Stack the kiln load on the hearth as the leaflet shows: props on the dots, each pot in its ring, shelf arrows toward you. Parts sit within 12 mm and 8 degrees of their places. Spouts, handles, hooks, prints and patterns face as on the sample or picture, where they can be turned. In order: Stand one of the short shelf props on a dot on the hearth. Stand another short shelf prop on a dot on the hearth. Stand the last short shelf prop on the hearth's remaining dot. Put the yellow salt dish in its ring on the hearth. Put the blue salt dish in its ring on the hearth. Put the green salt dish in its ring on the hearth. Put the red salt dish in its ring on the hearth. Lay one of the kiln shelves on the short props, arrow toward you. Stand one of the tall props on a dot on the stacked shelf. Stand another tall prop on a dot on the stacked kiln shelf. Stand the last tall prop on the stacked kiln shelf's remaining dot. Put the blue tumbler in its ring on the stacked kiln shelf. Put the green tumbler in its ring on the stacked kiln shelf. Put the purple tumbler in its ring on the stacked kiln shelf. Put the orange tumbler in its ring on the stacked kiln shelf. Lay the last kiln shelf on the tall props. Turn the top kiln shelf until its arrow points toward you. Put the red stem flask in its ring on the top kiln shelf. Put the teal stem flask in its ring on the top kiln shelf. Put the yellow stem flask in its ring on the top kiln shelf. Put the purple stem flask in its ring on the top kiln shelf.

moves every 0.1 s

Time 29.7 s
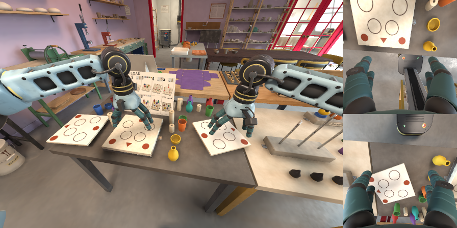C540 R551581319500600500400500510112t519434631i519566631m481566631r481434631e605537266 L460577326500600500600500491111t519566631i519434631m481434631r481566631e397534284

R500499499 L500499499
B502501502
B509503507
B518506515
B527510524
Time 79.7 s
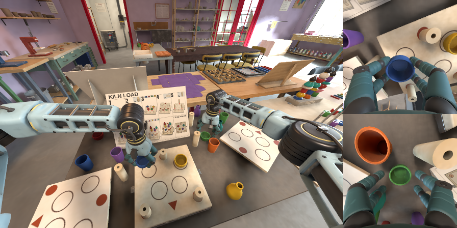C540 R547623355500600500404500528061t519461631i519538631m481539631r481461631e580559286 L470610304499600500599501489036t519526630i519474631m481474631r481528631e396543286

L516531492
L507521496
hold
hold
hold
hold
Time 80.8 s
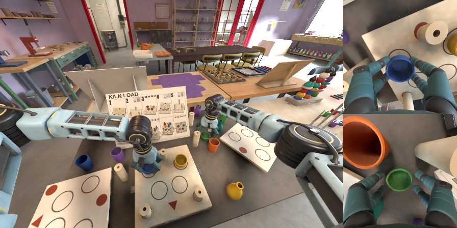C540 R547630355500600500404500528057t519464631i519537631m481537631r481463631e579562286 L473619303500600500599500489036t519526630i519474631m481474631r481528631e400547289

R500514499i500496500m500496500r500504500 L500515499
Rt500505500i500492499m500492499r500508499 L500509499
R500504498t500501500i500499500m500499500r500501500
Rt500499500i500501500r500499500
Rt500505500i500495500m500495500r500504500 Lt500491498i500516496m500516496r500483496
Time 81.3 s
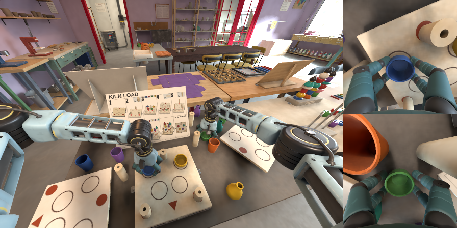C540 R547633355500600500404500528050t519467631i519533631m481533631r481467631e579564286 L473623303500600500599500489036t519526630i519474631m481474631r481528631e400549290

Rt500505500i500495500m500495500r500505500 Lt500497500i500506499m500505499r500494499
R500499499 Lt500501500i500499500m500499500r500501500
Rt500505500i500495500m500496500r500505500 Lt500503500i500497500m500497500r500503500
Rt499500500i500499500m500499500r500501500 Lt500505500i500495500m500495500r500505500
Rt500505499i500491498m500492498r500509498 Lt500512500i500488500m500488500r500512500
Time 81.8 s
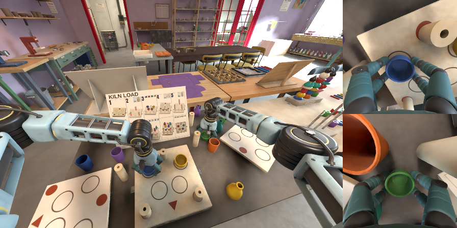C540 R547633355500600500404500528041t518472631i519529631m481528631r481471631e579564286 L473623303500600500599500489045t519531630i519469631m481470631r481532631e400549290

Rt500510498i500482495m500484496r500517496 Li500490500r500509500
Rt500514496i500477493m500479494r500522493 Lt500506500m500493500
Li500498500
hold
R500497499 L500498499
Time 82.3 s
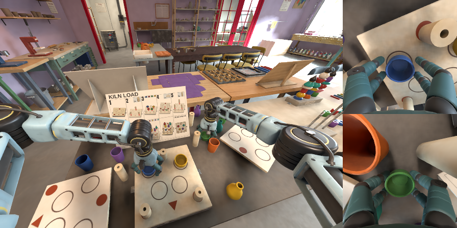C540 R547633355500600500404500528037t519474630i519527631m481525630r481473631e579564286 L473623303500600500599500489061t519539631i519461631m481461631r481539631e400549290

R500488499500499500500 L500490499
R500475498500497500500 L499479499
R500458495500493500500 L495466500e494485493
R500443491500490500500 L488458500e487482487
R500437485500487500500 L476459502
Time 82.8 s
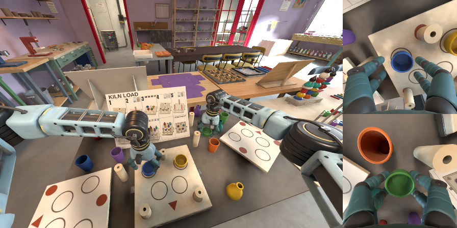C540 R547620354500600500402500520037t519474630i519527631m481525630r481473631e581559286 L471612303500600501599500489061t519539631i519461631m481461631r481539631e398545288

R500439477500486500500 L463465504
R499449467500485500500 L449475506
R499460457499485500500 L440484508
R498475446499485500500 L433493509
R497488437499484500500 L431499510
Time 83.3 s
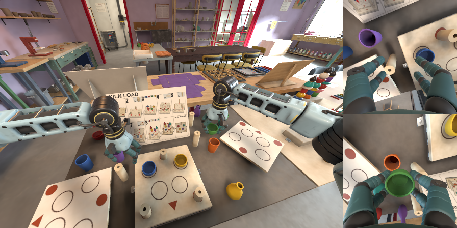C540 R546603339500600501400500500037t519474630i519527631m481525630r481473631e593550280 L450604307501600501599499489061t519539631i519461631m481461631r481539631e383546273

R493501431499483500500 L430502513
R488508428499482500500e528501477 L431504517
R479513429499481500500e520503483 L433505523
R470514433499481500500e509502492 L435506529
R459515439498481500500 L439506536
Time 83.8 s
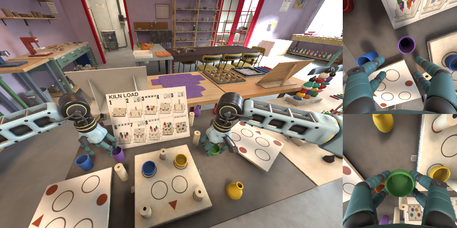C539 R539606313500600502403501475037t519474630i519527631m481525630r481473631e604551272 L424605316501600500599499489061t519539631i519461631m481461631r481539631e374553258

R450515445498481500500 L442506541500500501500
R442514452498482500500 L447506547
R438514457499482501500 L451506551e510493523
R438515462499483501500 L455506555
R442517466499485501500 L458508557
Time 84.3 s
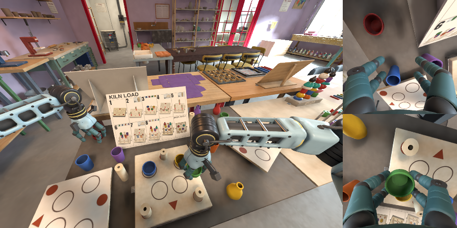C540 R516612295501600501412501452037t519474630i519527631m481525630r481473631e593552280 L404608335501600499599499489061t519539631i519461631m481461631r481539631e376552262

R455518473499488501500 L461512556501499501500
R469518481499492501500 L464519554
R484514489 L469527546
R493508495500498501500 L475534538
L484536525
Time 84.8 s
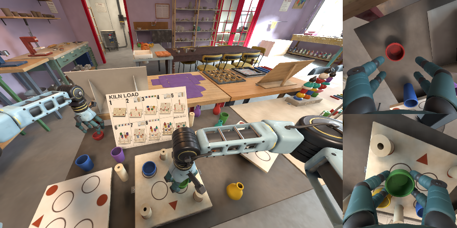C540 R506618289500600500417500445037t519474630i519527631m481525630r481473631e582555286 L390617354501600499599498490061t519539631i519461631m481461631r481539631e386553277

L490532514
L496522506
hold
L500504500
hold
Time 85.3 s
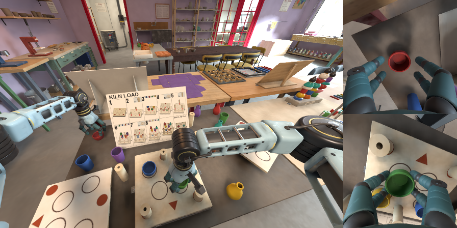C540 R506618289500600500417500444037t519474630i519527631m481525630r481473631e582555286 L389625357500600500599500490061t519539631i519461631m481461631r481539631e390556282

hold
hold
L500507499
R501500499 L500514499
R501507499 L500520500
R501514499 L500520500t500495500i500505500m500505500r500495500
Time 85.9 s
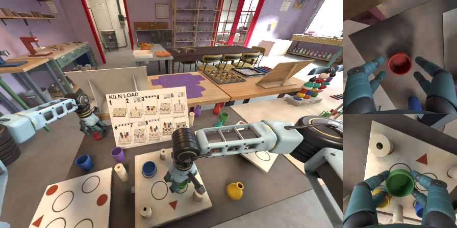C540 R506618289500600500417500444037t519474630i519527631m481525630r481473631e582556286 L388628358500600500599500490061t519539631i519461631m481461631r481539631e390558282

R501517498 L500517499t500496500i500506500m500506500r500494500
R501514499 L500512499t500496500i500504500m500504500r500495500
R501509498 Lt500495500i500508499m500508499r500492499
L501502499t500499500i500501500m500501500r500499500
Li500499500m500499500
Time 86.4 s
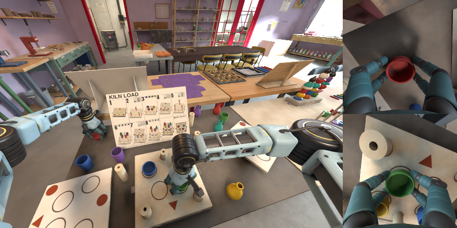C540 R506623289500600500417500444037t519474630i519527631m481525630r481473631e581558286 L388633358500600500599500490048t519533631i519468631m481468631r481532630e391560283

Rt500509498i500483496m500485496r500516496 Lt500495500i500505500m500504500r500496500
Rt500503499i500494499m500495499r500505499 Lt500495500i500505500m500505500r500495500
Rt500499500i500501500m500501500r500499500
Rt500497500i500503500m500503500r500497500 Lt500496500i500505500m500505500r500496500
Rt500495500i500505500m500505500r500495500 Lt500496500m500499500r500501500
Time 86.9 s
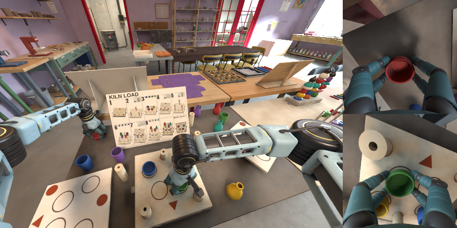C540 R506624289500600500417500444041t519472630i519529631m481528631r481471631e581558286 L388634358500600500599500490039t519528631i519472631m481471631r481529631e391560283

Rt500488500i500512500m500513500r500488500 Lt499500500i500501500m500501500r500499500
Ri500509500m500511500r500490500 Lt500495499i500509498m500510498r500490498
Rt500494500r500494500 Lt500490497i500517495m500519495r500482496
Rm500503500 Lt500486496i500522493m500523493r500478494
Rt500500501 Li500520493
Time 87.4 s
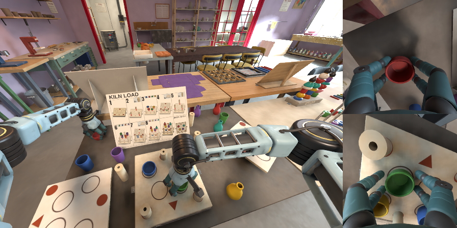C540 R506624289500600500417500444061t519461630i519539631m481539631r481462631e582558286 L388634358500600500599500490035t519526630i519475631m481473631r481527631e392560283

R501498499 L501497498500501500500
R501489499 L501488498
R502479500500501501500 L501476498500502500500
R506474504498506503500 L503458497500505500500
R512475508496512506500 L505443496501508500500e493477492
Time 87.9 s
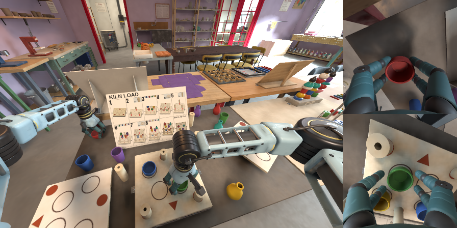C540 R506619289499600500416499446062t519461631i519539631m481539631r481462631e583556285 L388628357500600500599500488035t519526630i519475631m481473631r481527631e390557282

R518479513495517509500 L509434493500510500500e493473490
R522482515495521511500 L513431489500510500500
R524485517495522512500 L520435484499510500500
R524486517496523512500t500494500i500506500m500506500r500494500 L526441479500510500500
R524487517497523512500t500493500i500507500r500493500 L533451474499511500500
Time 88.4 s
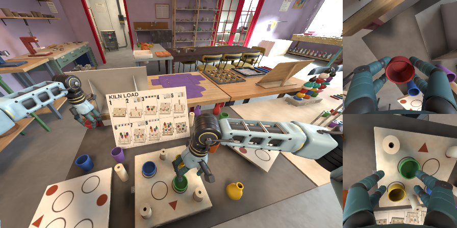C540 R514611296484599495406483470064t519460632i519540631m481540631r481460631e596556278 L394603354500600501597500474035t519526630i519475631m481473631r481527631e386548277

R524488517497523512500 L539461470500511500500
R524489517498523513500i500503500m500503500 L545474466499511500500
R524489517499523513500 L550485462499511500500
R524489517500522513500 L554496459499511500500
R524490516501521512500 L557504456499512500500
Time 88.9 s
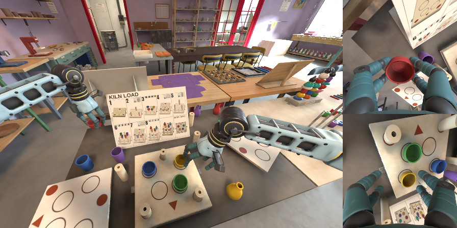C540 R522607303466594500406466502075t519454631i519545631m481545631r481455631e608558266 L411592341500600501592501460035t519526630i519475631m481473631r481527631e381546270

R521491514501518510500 L559510455499513500500e496499493
R517493512501514508500 L560513455499513499500
R511496507 L560514454499513499500
R506498503501504502500 L560514454499513499500
Re502495498 L559514454499513499500
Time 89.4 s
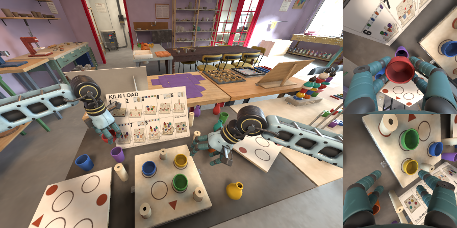C540 R528604308457590508412456518075t519454631i519545631m481545631r481455631e614559259 L434596323499600501583501444035t519526630i519475631m481473631r481527631e380546269

L559514454499513499500
R500499499 L559514454499513499500
L560514454499513499500
L560514454499513499500e527490530
L560516454499512499500e534489534
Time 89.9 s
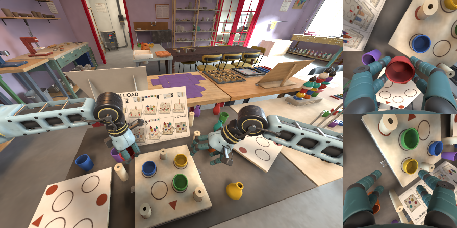C540 R528604308457590509412456518075t519454631i519545631m481545631r481455631e614557259 L457602306499600501572501430035t519526630i519475631m481473631r481527631e387544277

L559517455499512499500e540490536
L558520455499511499500e547493538
L555524457499511499500
L550527461499510499500
L537529470499508499500
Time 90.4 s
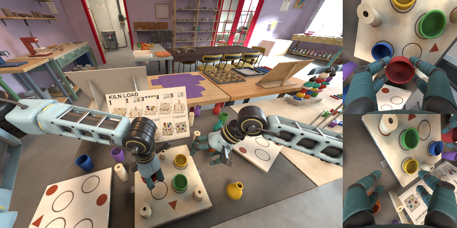C540 R528604308457590509412456518075t519454631i519545631m481545631r481455631e614557259 L479610289499600501560501420035t519526630i519475631m481473631r481527631e405541292

L524528480499506498500
L511520489
L504511495
hold
hold
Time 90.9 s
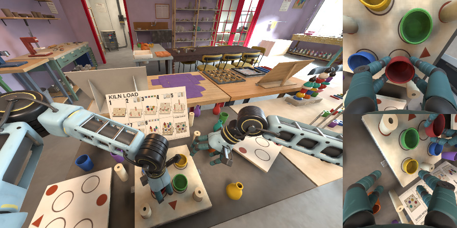C540 R528604308457590509412456518075t519454631i519545631m481545631r481455631e614557259 L486618284500600500556500417035t519526630i519475631m481473631r481527631e413544296

hold
hold
hold
R498500499 L499500499
hold
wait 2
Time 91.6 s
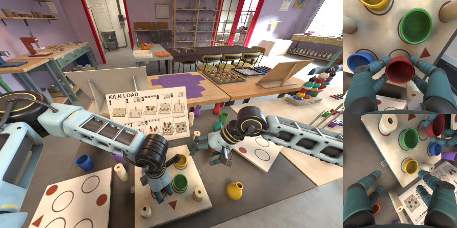C540 R528604308457590509412456518075t519454631i519545631m481545631r481455631e614557259 L486618284500600500556500417035t519526630i519475631m481473631r481527631e412544296

hold
L499507499
L499514500
L499517500
L499514500t500491498i500515496m500516496r500484496
L499509499t500497500i500505499m500506499r500495499
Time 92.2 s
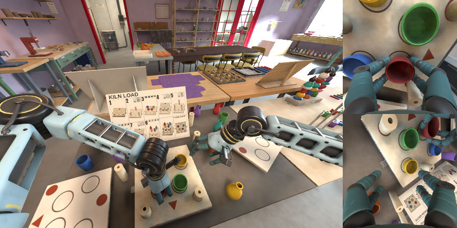C540 R528604308457590509412456518075t519454631i519545631m481545631r481455631e614557259 L485623285500600500556500417035t519526630i519475631m481473631r481527631e413547297

Lt500501500i500499500m500499500r500501500
Lt500503500i500497500m500497500r500503500
Lt500505500i500495500m500495500r500505500
Lt500512500i500487500m500488500r500511500
Lt500510500m500490500
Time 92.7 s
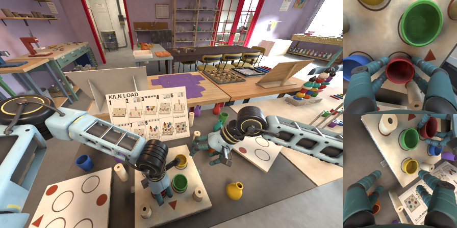C540 R528604308457590509412456518075t519454631i519545631m481545631r481455631e614557259 L485624284500600500556500417044t519531631i519471631m481469631r481531631e413547297

Lt500506500i500492500m500494500r500506500
Li500497500
hold
L500498499
L500490499
L499481500
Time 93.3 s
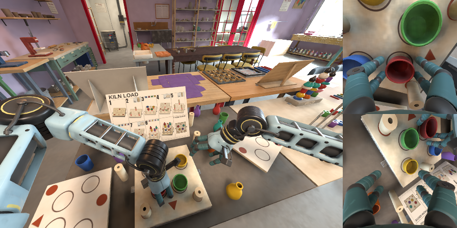C540 R528604308457590509412456518075t519454631i519545631m481545631r481455631e614557259 L485623284500600500556500417061t519539631i519461631m481461631r481538631e413547297

L494475506499497499500
R498499500 L486473514497493498500
R491497503 L475473527495488496500
R482495508 L465474538493484495500t500505500i500495500m500495500r500505500
R468492514 L458476545492482493500e451502466
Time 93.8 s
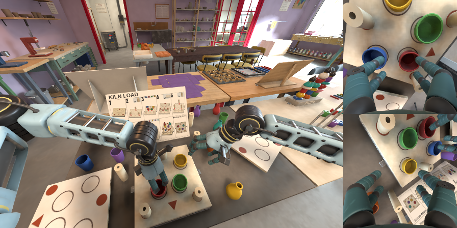C539 R526604309457590509412456518075t519454631i519545631m481545631r481455631e612557261 L479613292504600496564494423063t519540631i519460631m481461631r481539631e402545291

R457490520 L455478548492480492500i500496500
R449488524 L454480549492479491500
R444486527 L455480549493479491500
R442486528 L455481548493479490500
R441485528 L455481548494479490500
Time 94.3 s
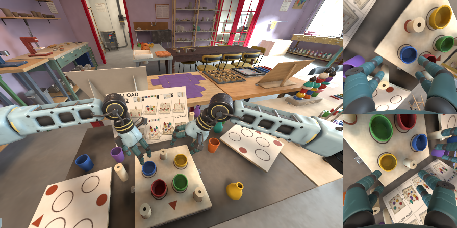C540 R507599318458590508412457518075t519454631i519545631m481545631r481455631e597555277 L462604311519597487581477446071t519544631i519457631m481457631r481543631e387547278

R443486527 L455481549495479490500
R447486525 L454481549495479490500
R457489520 L456482548496480490500
R468491515 L458483545497481490500
R481494509 L466486538498484492500
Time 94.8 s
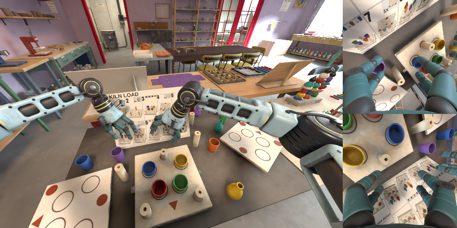C540 R488594328458590508411457518075t519454631i519545631m481545631r481455631e578553287 L445597331537592488588461472071t519544631i519457631m481457631r481543631e383549273

L474488529499488494500e502497502
L485492517
hold
R501500498
hold
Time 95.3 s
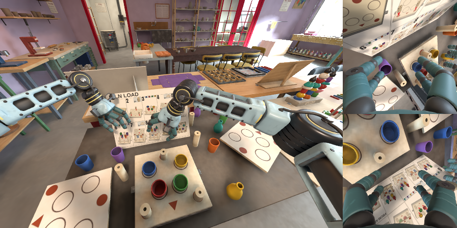C540 R485594329457590509412456518075t519454631i519545631m481545631r481455631e575552288 L437594339543590491588456482071t519544631i519457631m481457631r481543631e383549273

hold
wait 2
L502499499
R503499499 L503499499
hold
hold
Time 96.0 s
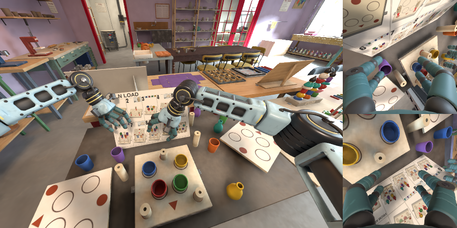C540 R485594329457590509412456518075t519454631i519545631m481545631r481455631e576552288 L438594339543590491588456482071t519544631i519457631m481457631r481543631e384549274

L502499498
L501499498
hold
hold
B498500503
B494500514
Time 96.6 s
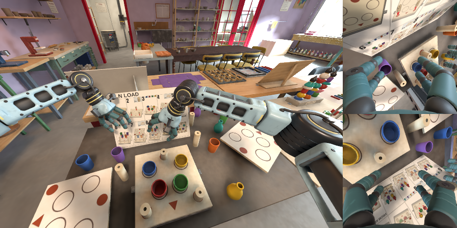C540 R485594329457590509412456518075t519454631i519545631m481545631r481455631e576552287 L438594339543590491588456482071t519544631i519457631m481457631r481543631e383549274

B487500529
B480499544
B474498557
B470498567
B467498573
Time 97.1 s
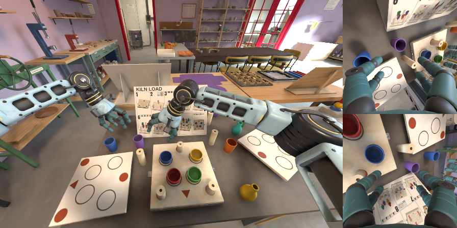C540 R485594329457590509412456518075t519454631i519545631m481545631r481455631e578552287 L438594338543590491588456482071t519544631i519457631m481457631r481543631e385549278

B466498576
B466497576
B468497572
B472498564
B476499554
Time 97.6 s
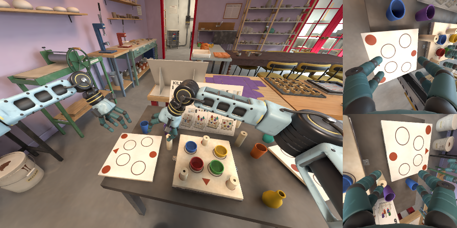C539 R486594330457590509412456518075t519454631i519545631m481545631r481455631e578552288 L438594339543590491588456482071t519544631i519457631m481457631r481543631e385549278

B482499541
B488499526
hold
hold
hold
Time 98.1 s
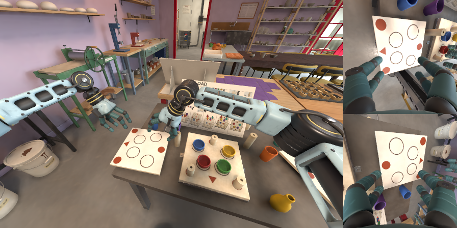C540 R486594330457590509412456518075t519454631i519545631m481545631r481455631e576552288 L438594339543590491588456482071t519544631i519457631m481457631r481543631e384549274

hold
hold
hold
hold
hold
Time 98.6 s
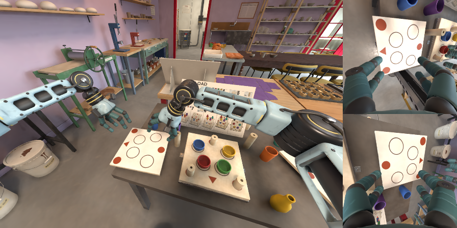C540 R485594329457590509412456518075t519454631i519545631m481545631r481455631e576552288 L438594339543590491588456482071t519544631i519457631m481457631r481543631e383549274

hold
hold
hold
R501508499 L501508498
R501518499 L500517499
R500528499 L500527499
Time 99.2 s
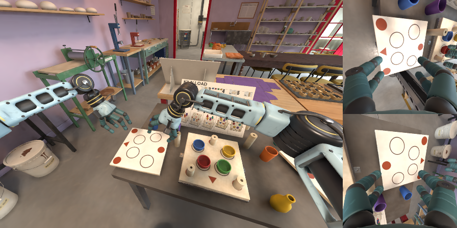C540 R485597330457590509412456518075t519454631i519545631m481545631r481455631e576553288 L438597339543590491588456482071t519544631i519457631m481457631r481543631e383549274

R500533499 L500532499
R499535499 L500535498
R500536499500499500500 L499536498500499500500
R500536498 L499537498
R500537499 L500536498
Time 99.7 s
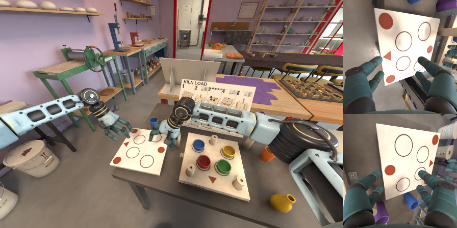C540 R485611329457590508412456517075t519454631i519545631m481545631r481455631e576560288 L437611339543590491588456483071t519544631i519457631m481457631r481543631e383553274

R500536499 L501536498
R500536499 L501536498
R500534498 L501534499
R500530499m500499500r500501500 L501530499
R499526499t500504500i500492500m500492500r500508500 L503525498e504503506
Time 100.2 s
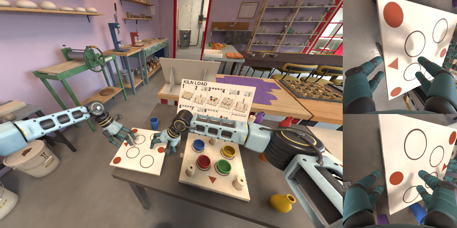C540 R485625330457590508412456517075t519454631i519545631m481545631r481455631e575566288 L438625339543590491588456483071t519544631i519457631m481457631r481543631e384558275

R497520500t500502500i500498500m500498500r500502500 L505520498e504504504
R494514500t500506500i500490500m500490500r500510500 L508513497e504503505
R491508500t500500499i500502500m500502500r500498500 L510508497e503501504
R490503501t500499500r500497500 L512503497e503499503
R489500501 L512500497e504500505
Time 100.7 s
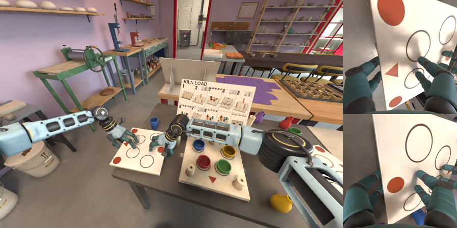C540 R481630330457590508412456517069t519457631i519542631m481542631r481458631e571569288 L441630338543590491588456483071t519544631i519457631m481457631r481543631e385558276

R492494501 L509494497
R495489500 L507489497
R498479501501496501500 L505479495501496500500
R501469503501493501500t500504500i500496500m500495500r500507500 L505469493501492500500i500505500m500505500
R504458505501488500500t500510500i500487499m500487499r500516500 L506458489501488500500i500507500m500507500
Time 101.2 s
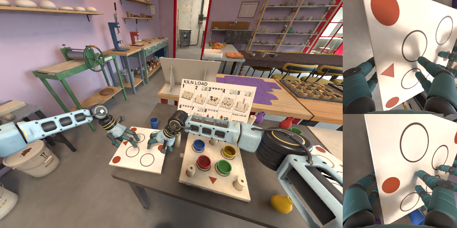C540 R480625331457590507411456513073t519453631i519542631m481541631r481453631e570568288 L443625336544590494589456487077t519544631i519451631m481451630r481543631e384557274

R508451507500484500500t500517499i500478497m500478497r500526498 L509452486500484500500i500509501m500508501
R513449508500481500500t500519499i500478497m500478497r500528498 L515449483500482500500i500510501m500510501
R518449508500479500500t500510499i500492499m500492499r500517499 L523449481500480500500i500511501m500511501
R524454507500479500500t500504500i500502501m500501501r500510500 L533453479500480500500i500514501m500514501
R531460506500478499500t500501500i500506501m500505501r500505500 L541458477500479501500i500515501m500515501
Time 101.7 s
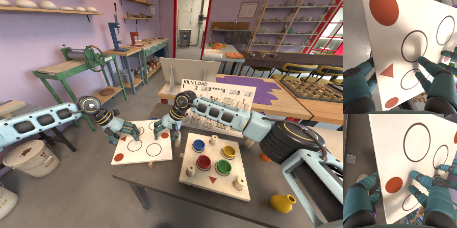C540 R487608334456590497411456493052t519461631i519528630m481528630r481461631e572561288 L448609331544590504589456508078t519544631i519450631m481449630r481543631e379553266

R536468504500478499500t500499500i500508501m500508501r500503500 L548467476500479501500i500516500m500516500
R540476503500477499500t500499500i500508501m500509501r500502500 L554475475501478501500i500517500m500517500e508484511
R542484502500477500500i500506500r500503500 L557484474501478500500i500516500m500516500
R544489501500477500500t500502500i500505500m500505500r500504500 L560489474501477500500i500515500
R544493501500477500500t500503500i500504500m500504500r500505500 L561493474500477499500m500513500
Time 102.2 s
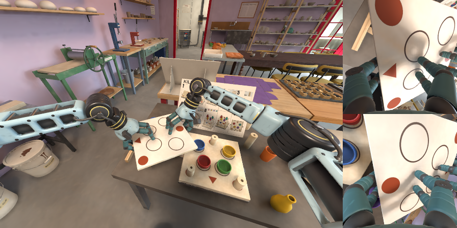C540 R504599337459590482418456464070t519452630i519538631m481538631r481452630e575558288 L469600321539590518582457537070t519544631i519457631m481457631r481543631e381548270

R543495500500476500500i500503500 L562495475500477499500m500512500
R542496500500476500500t500504501i500503500r500506501 L563496475501477499500
R541496499500476500500t500506501i500499500m500499500r500509501 L564496476501477500500
R541496498501477499500t500509501i500495500m500495500r500513501 L565496477501477500500i500509499m500510500
R541496498501477499500t500513500i500489499m500490499r500519500 L566496477501478500500m500509500e572475542
